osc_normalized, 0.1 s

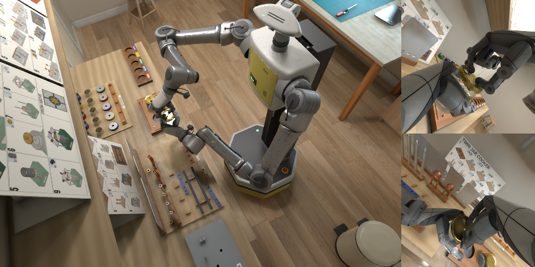R 590 -76 1065, -5 -9 -99, 99 13 -7, 6, tips 17 31 122, 20 59 119, 7 48 68, -11 46 60. L 573 -116 1027, -28 -96 -2, -96 28 -2, 20, tips 14 -21 134, 24 -64 130, 4 -51 128, -12 -58 127. Base. Camera 652 682 2061, -14 -50 -85, -91 40 -8

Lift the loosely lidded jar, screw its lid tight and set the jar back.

[0.002, 0.001, -0.002, -0.002, -0.005, -0.033, 1.00, 0.000, 0.000, 0.000, 0.000, 0.000, 0.000, 0.000, 0.000, 0.000, 0.000, 0.000, 0.000, 0.000, 0.000, 0.000, 0.000, 0.000, 0.000, 0.90, 0.000, 0.000, 0.000, 0.000, 0.000, 0.000, 0.000, 0.000, 0.000, 0.000, 0.000, 0.000, 0.000, 0.000, 0.000]
